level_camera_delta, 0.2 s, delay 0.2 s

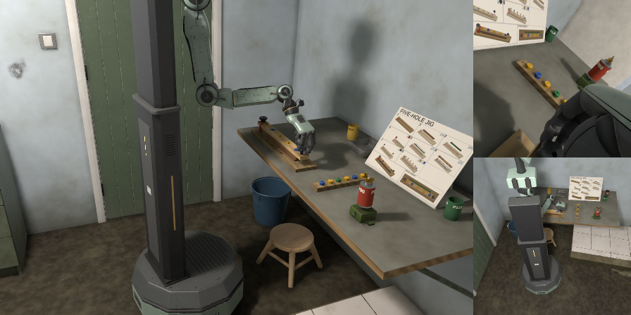R 316 762 1690, 2 100 -2, 58 -3 -81, 27, tips 19 29 148, 31 73 149, 7 77 150, -14 52 67. Base. Camera 854, 1 43 90, 100 -2 0

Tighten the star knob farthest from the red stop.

R498500501499506501485t509532490i497485494m500481492r500500500 B500500500
